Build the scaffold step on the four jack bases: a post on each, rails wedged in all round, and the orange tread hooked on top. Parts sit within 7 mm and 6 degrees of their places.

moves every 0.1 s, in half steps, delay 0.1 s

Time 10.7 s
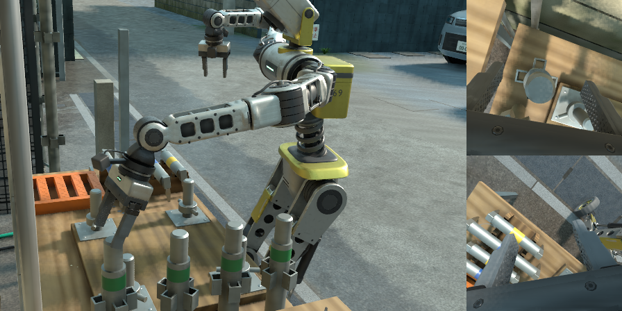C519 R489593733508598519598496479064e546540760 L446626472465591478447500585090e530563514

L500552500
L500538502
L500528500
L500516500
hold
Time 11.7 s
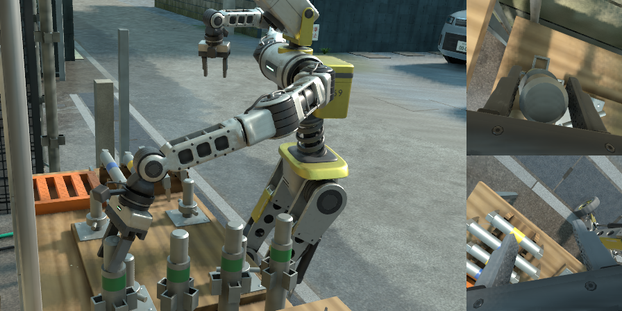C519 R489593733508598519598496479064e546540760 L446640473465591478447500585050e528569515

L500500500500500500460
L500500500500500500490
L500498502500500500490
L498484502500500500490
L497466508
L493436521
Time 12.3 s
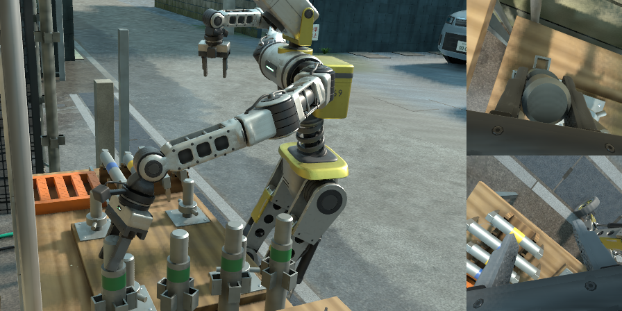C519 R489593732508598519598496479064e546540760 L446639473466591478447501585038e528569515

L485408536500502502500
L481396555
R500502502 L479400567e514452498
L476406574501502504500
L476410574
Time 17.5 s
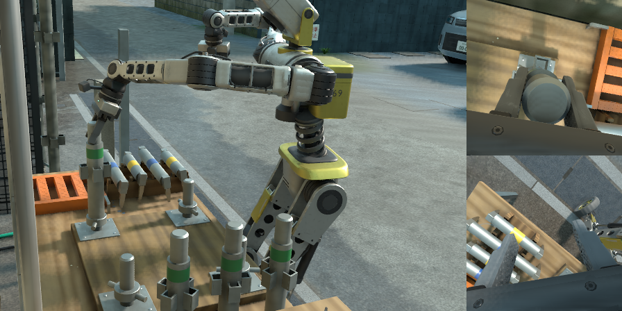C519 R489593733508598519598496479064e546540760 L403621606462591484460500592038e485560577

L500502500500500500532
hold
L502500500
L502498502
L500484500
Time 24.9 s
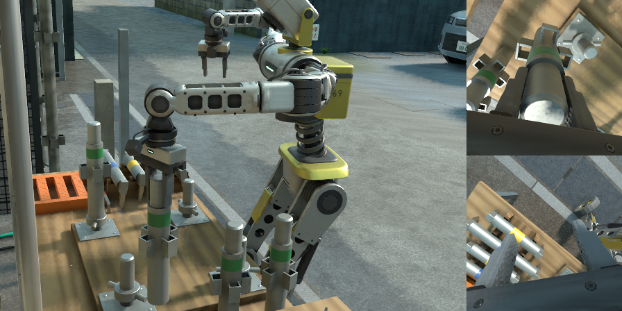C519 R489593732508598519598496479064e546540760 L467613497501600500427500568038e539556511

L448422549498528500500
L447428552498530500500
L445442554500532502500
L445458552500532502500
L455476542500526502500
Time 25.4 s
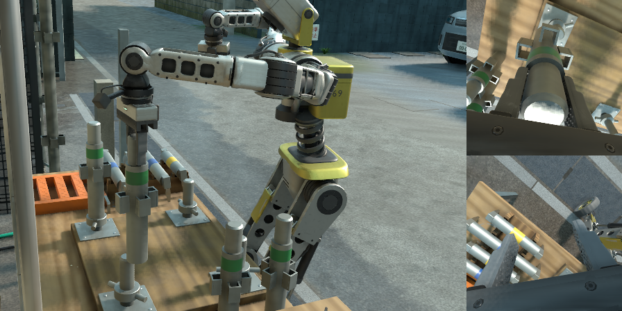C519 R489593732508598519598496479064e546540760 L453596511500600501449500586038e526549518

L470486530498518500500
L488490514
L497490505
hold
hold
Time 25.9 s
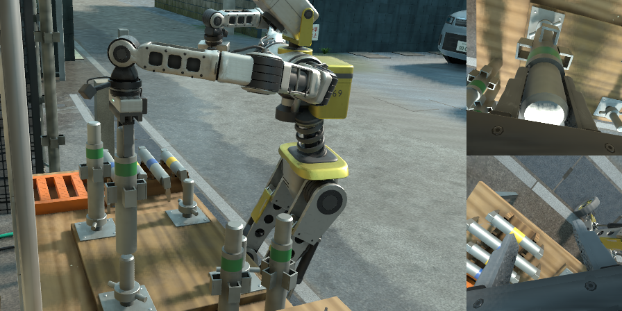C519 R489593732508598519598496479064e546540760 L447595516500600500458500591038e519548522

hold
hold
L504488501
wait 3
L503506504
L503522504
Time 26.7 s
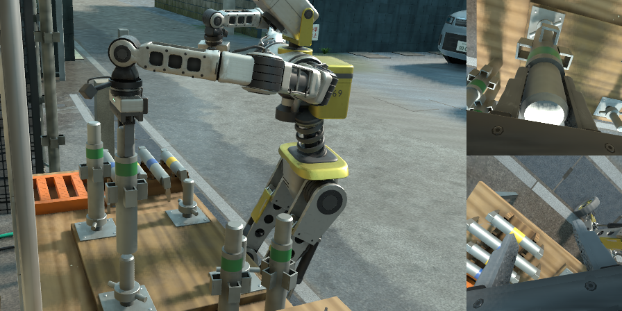C519 R489593732508598519598496479064e546540760 L447595516500600500458500591038e519548522

L503536504502502500500
L500542502e499516496
L500558502500500500500e501518496
L502570502e499522496
L502564502e498522498
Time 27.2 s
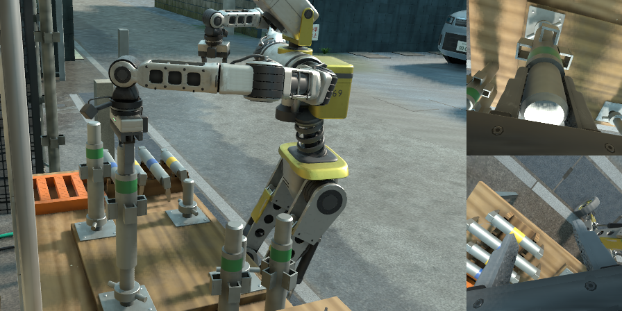C519 R489593732508598519598496479064e546540760 L447608516500600500459500591038e520552520

L502546502
L500526502
L502512502
L500500502
hold
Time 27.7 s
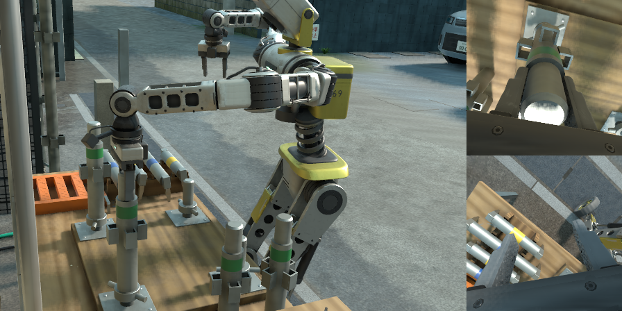C519 R489593732508598519598496479064e546540760 L447621516500600500458500591038e519557520

hold
hold
L502502500500500500532
hold
L502500500
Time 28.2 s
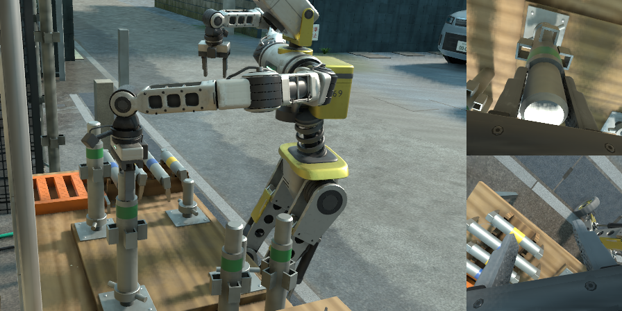C519 R489593732508598519598496479064e546540760 L447621516500600500458500591055e519557520

L502496500
L502482500
L502462500500500500520
L510434497500496500500
L523418493500490500500
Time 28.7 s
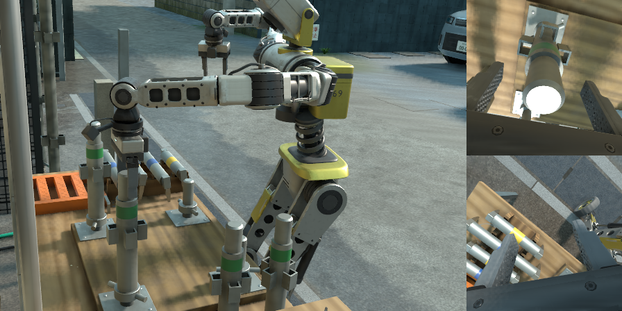C519 R489593733508598519598496479064e546540760 L448616516500600500458500591090e519556520

L554434484500478500500
L586468476502468500500
L601498470502462500500
L601518470500460500500
L601528472500460500500
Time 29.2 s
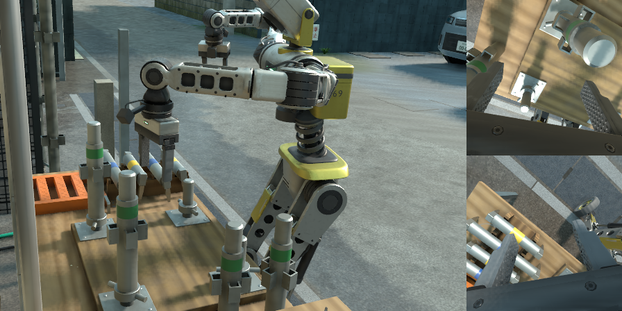C519 R489593732508598519598496479064e545540760 L467605510499600500436499577090e536553512

L601534470500462500500
L601534470500462500500
L599534470502462498500
L599534472502460498500
L595534473500462500500
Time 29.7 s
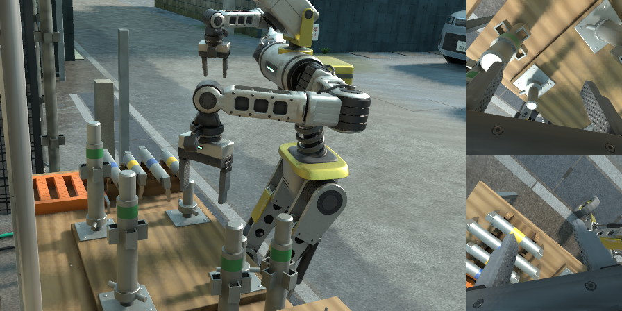C519 R489593733508598519598496479064e546540760 L494614502500600500413500549090e563562508

L580528477500470500500
L556520484500480500500
L529510492500488498500
hold
L500500498500500500500
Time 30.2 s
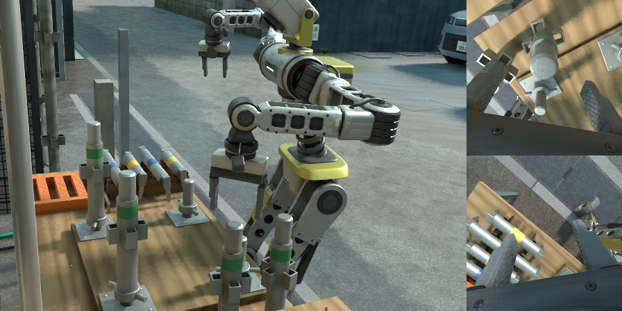C519 R489593733508598519598496479064e546540760 L510620498500600500404500530090e581568511

hold
hold
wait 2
L498500500
hold
L498502498
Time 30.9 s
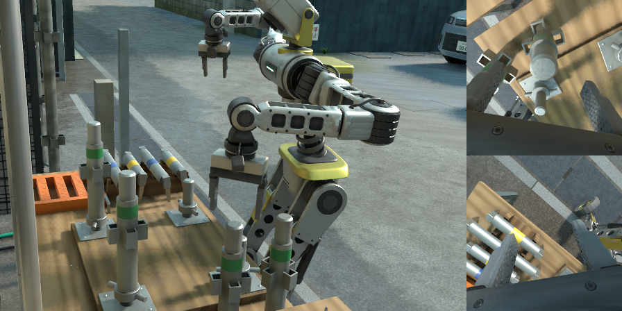C519 R489593733508598519598496479064e546540760 L509620498499600500405500530090e581568511

hold
L500500500
hold
L500508500
L502524500
L502544500500500498500e498506502
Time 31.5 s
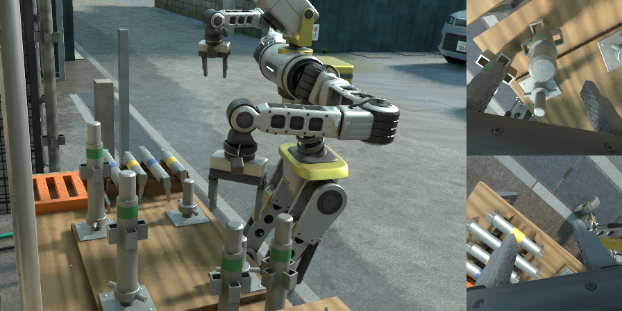C519 R489593733508598519598496479064e546540760 L509621498499600500405500530090e580568511

L502564500e494506499
L500566500e494502499
L502560500
L500544500
L498532500
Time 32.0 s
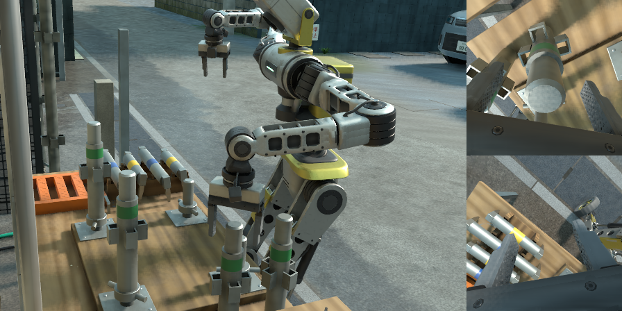C519 R489593733508598519598496479064e546540760 L509637497501600500405501530090e579569510

L498520500
L500510500
hold
hold
L500498500502500500460
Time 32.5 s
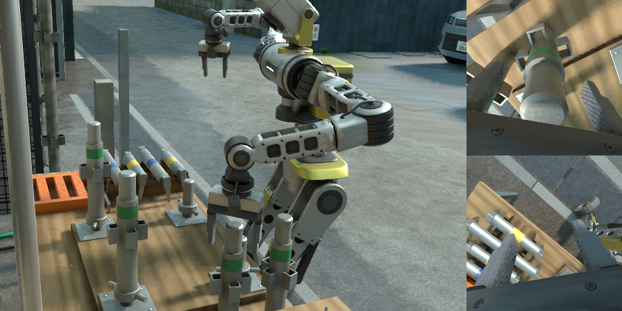C519 R489593733508598519598496479064e546540760 L509640497500600499405500530090e578568510

L500498500502500500460
L500500500500500500460
L500500500498500500460
L500500500500500500490
L500500500500500500490
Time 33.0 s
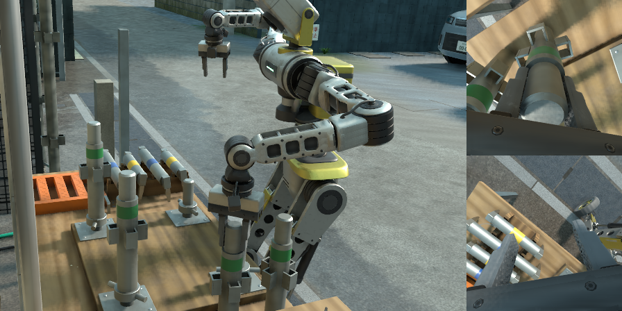C519 R489593733508598519598496479064e546540760 L509640498500600500405500530037e578568510

L500498500500500500490
L500486500
L499468504
L492438517498504500500
L483420537498510502500
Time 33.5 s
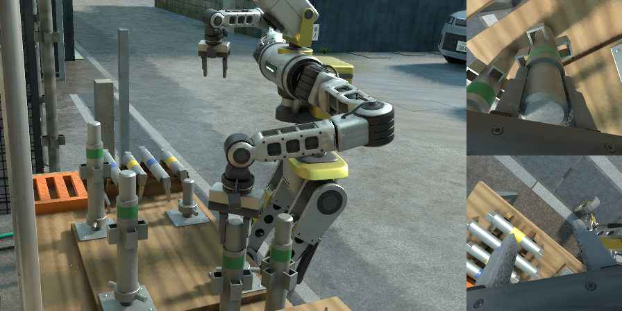C519 R489593732508598519598496479064e546540760 L510637498501600501405501530037e579568510

L474422564500518502500
L468444587500526502500
L465460600500528502500
L467468601500528502500
L469468601500528500500
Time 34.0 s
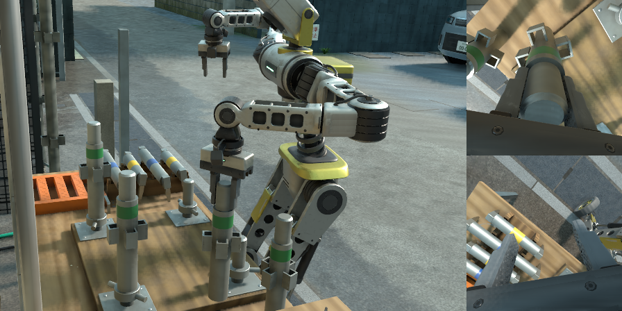C519 R489593732508598519598496479064e546540760 L502623518500600500413500549037e575566509

L469468601500528500500
L467468601500528500500e433468495
L467468601500528502500e423462500
L469468601500528502500e420458505
L471468601502528500500e415458512
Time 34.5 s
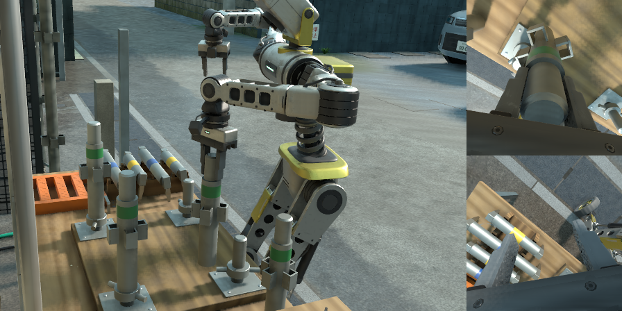C519 R489593732508598519598496479064e545540760 L494617545500600499429500570037e558559508

L471466601500528500500e406458521
L474468603500528500500e405460529
L474468603500528502500e408458537
L476468602500528502500e408462547
L473466601500528502500e411464555
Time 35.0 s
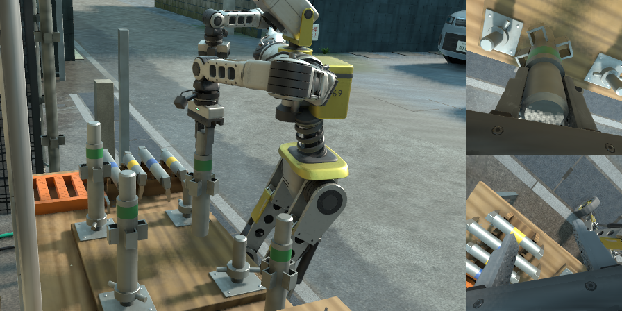C519 R489593732508598519598496479064e546540760 L487610573500600499449501586037e533549514

L476468602500528500500e414466562
L476466602500528500500e420468567
L478464602500528502500e427470575
L480464602500528502500e436474577
L480462602500528502500e442476581
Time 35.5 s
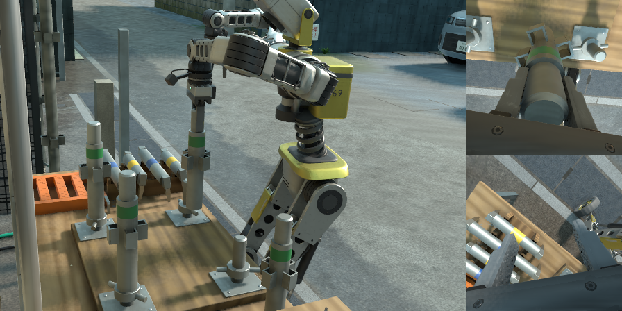C519 R489593732508598519598496479064e546540760 L481603600500600499474501597037e510540532

L482464601502528500500e449478586
L480464602502528502500e455480587
L482468601500528502500e460486590
L481472597500526502500e466492591
L487480579500520500500e476498576
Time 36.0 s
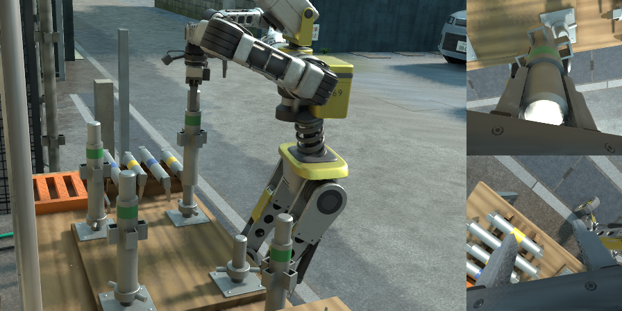C519 R489593732508598519598496479064e545540760 L476596628500600499500501600037e496536556

L489486556500514502500e487498552
L496490527500508502500e494498529
Le499498506
hold
hold
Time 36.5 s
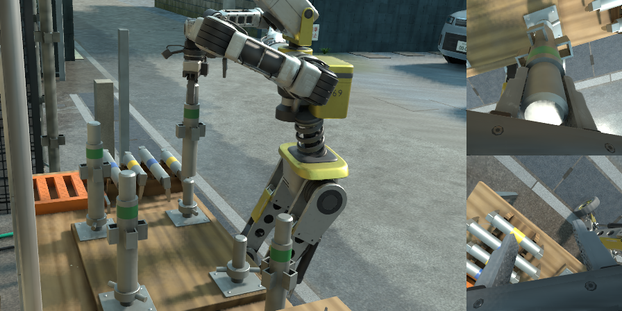C519 R489593733508598519598496479064e545540760 L474595638500600500509500600037e492536569

hold
hold
L500508500500502498500
L500524500
L502538500e494516501
L502544500e494518501
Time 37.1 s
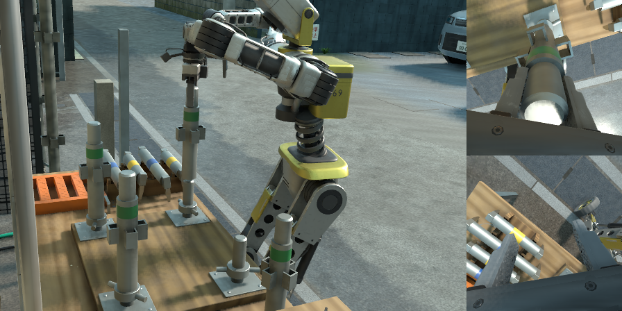C519 R489593733508598519598496479064e546540760 L474598638501600500510500599037e491538568

L502560500e490526503
L500570500e488534504
L502564500e489532508
L502546500e493524505
L502526500e496514503
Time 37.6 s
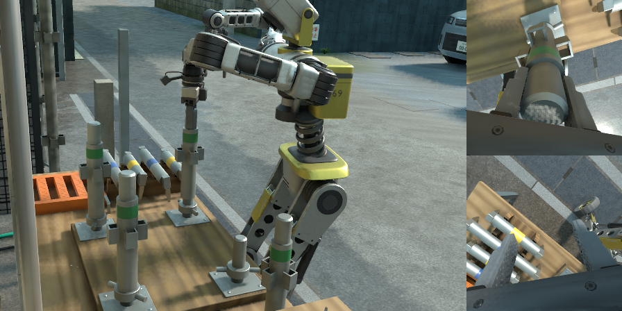C519 R489593732508598519598496479064e546540760 L474617638500600500510500599037e488546569

L500514500e498508500
L500502500e500500500
Le500498500
hold
hold
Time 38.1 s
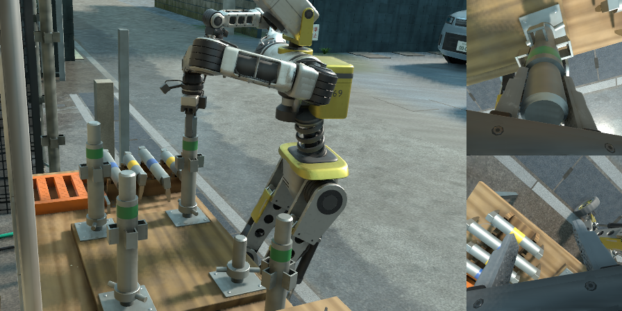C519 R489593732508598519598496479064e546540760 L474621638500600499510500599037e488549570

L502506500502500500532
L502504500
L500500500
L500494500
L500482500
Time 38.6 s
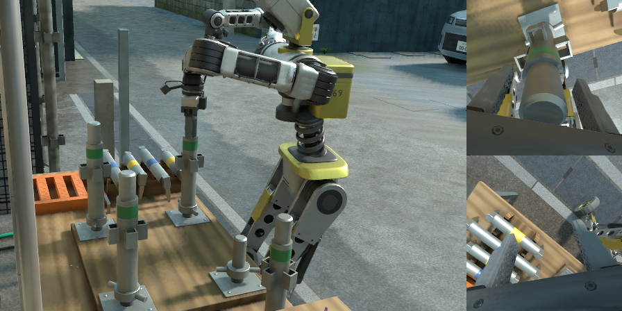C519 R489593732508598519598496479064e545540760 L474622638501600500510500599069e488549569

L500464498498500500520
L501434494498498500500
L502414484500494500500e519452479
L508424453502484498500e527456450
L511446422503474495500e535472418
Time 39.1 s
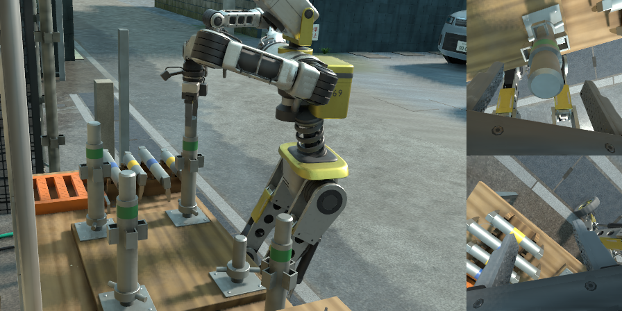C519 R489593733508598519598496479064e546540760 L474609637500600500508500600089e490542567

L515474403505468495500e543486401
L518496395503466495500
L520508392503466495500
L520514394503464494500
L524516396503464494500
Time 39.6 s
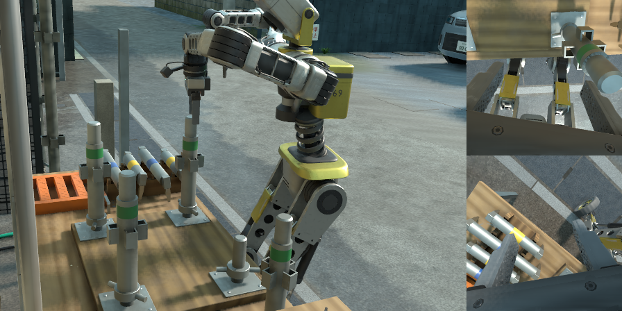C519 R489593733508598519598496479064e546540760 L478602611503600505480496598089e502539542

L528516397503464495500
L532516397503464495500e588524421
L533516399503464494500e595524428
L537516400503464494500e600530438
L541516402503464495500e609536445
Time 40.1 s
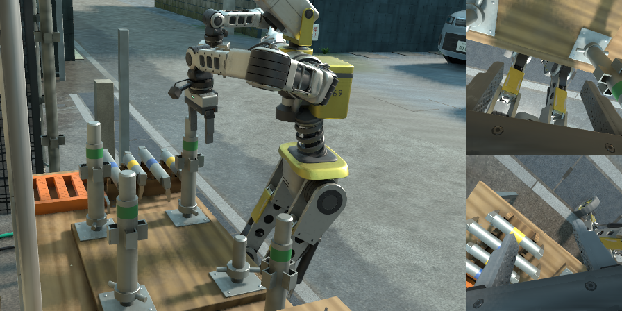C519 R489593732508598519598496479064e546540760 L486606584506599510448494585089e524546519

L547516403503464495500e613540456
L552516406503464495500e617542468
L554516408503464495500
L558516411503464494500
L561516413503466494500
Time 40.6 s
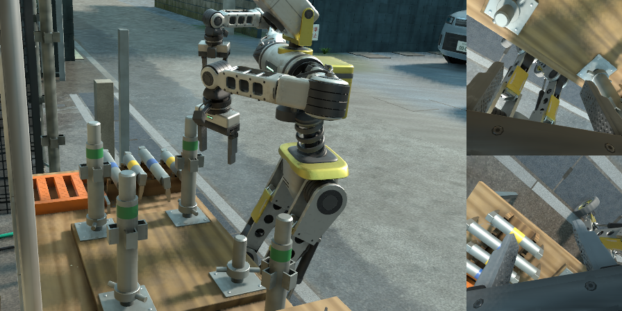C519 R489593733508598519598496479064e546540760 L498611558505599516422494563089e555557508

L565516414503466495500
L567516416503464495500
L569516418503464495500
L572516420503466494500e590548538
L574514421503466494500
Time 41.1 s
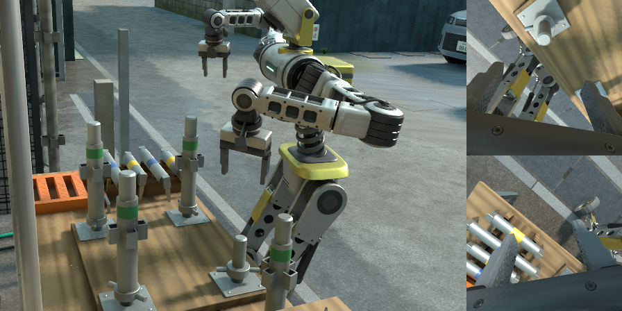C519 R489593732508598519598496479064e546540760 L516615535503598522406495534089e585571513

L574516423503466495500e570524543
L573516427503468495500e562494538
L559512442501474496500e546480528
L541508458501482496500
L521504477500490498500
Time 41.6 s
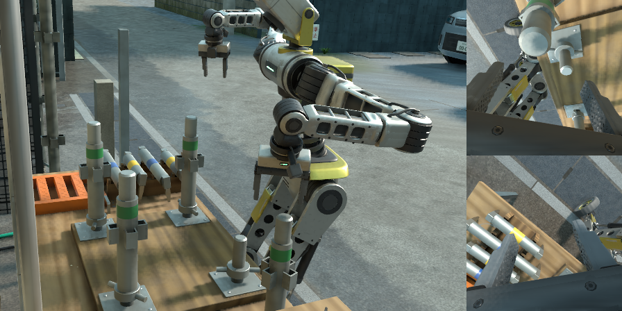C519 R489593732508598519598496479064e545540760 L535619516500597526400499505089e603574523

hold
hold
hold
hold
L500516500
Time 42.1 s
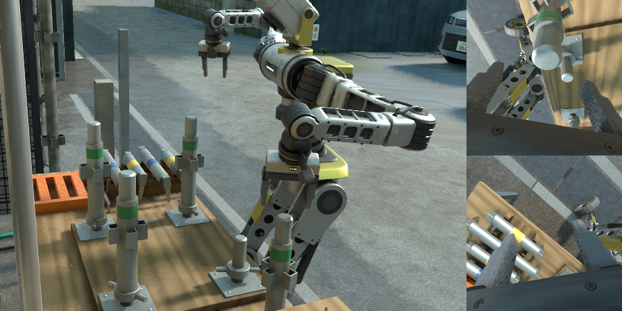C519 R489593733508598519598496479064e545540760 L538620513500597526400500500089e605574524

L500534498500502498500
L500554498
L500568500
L500564500e500504500
L500552500e496510499
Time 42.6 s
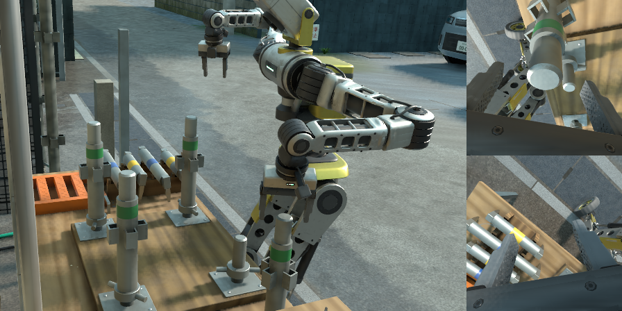C519 R489593732508598519598496479064e545540760 L538630513501597526400501501089e605573524

L500536500e500504500
L500526500
L500514500
hold
hold
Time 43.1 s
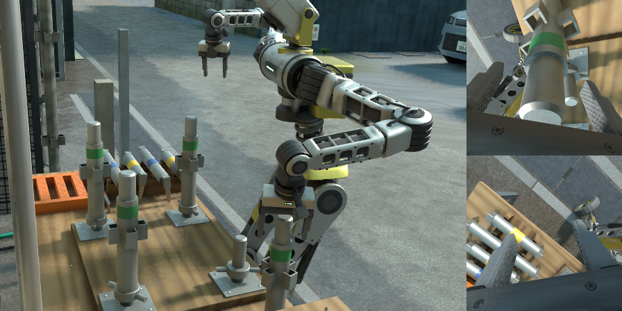C519 R489593733508598519598496479064e546540760 L538640513501597526400501501089e604574523

L500500500500500500460
L500500500500500500460
L500500500500500500460
L500500500500500500460
L500500500500500500462
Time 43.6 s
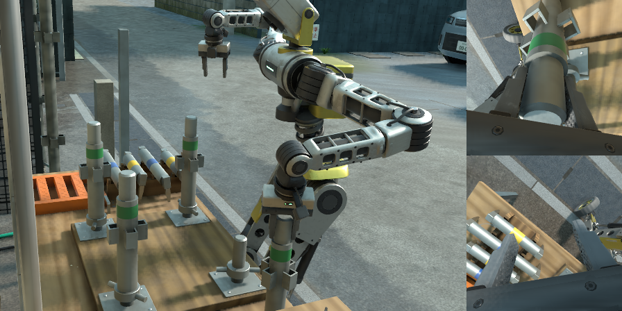C519 R489593733508598519598496479064e545540760 L538640513501597526400501501038e604574523

hold
L498498500
L498484502
L495466505500502500500
L486436514500506502500
L477408525500508502500e493500495
L467400539500512502500e480504487
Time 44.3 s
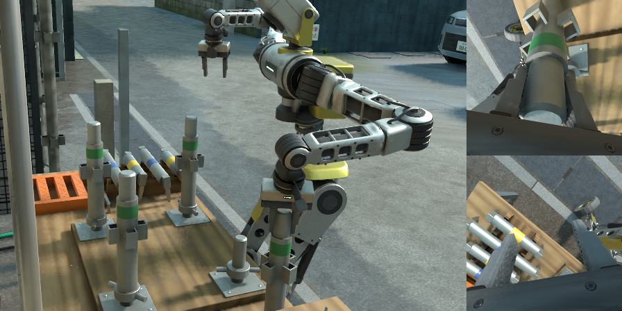C519 R489593732508598519598496479064e546540760 L537634514502597526400501503038e604573523

L460406550500514502500
L459410556500516502500
L460410558500516500500
L462412560498516500500
L464416563498518502500
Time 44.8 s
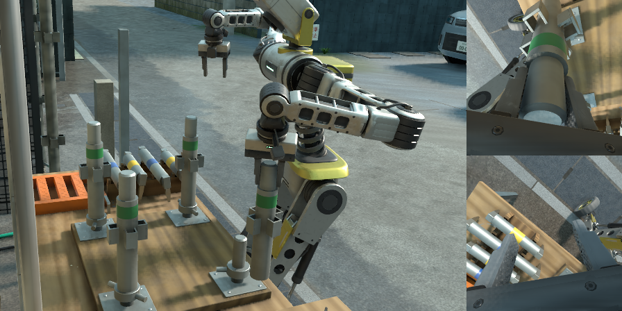C519 R489593732508598519598496479064e545540760 L527610527505596526401501516038e595571517

L463428572500520502500
L462444578500520502500
L469464569500516502500
L477480552500512502500
L489490526
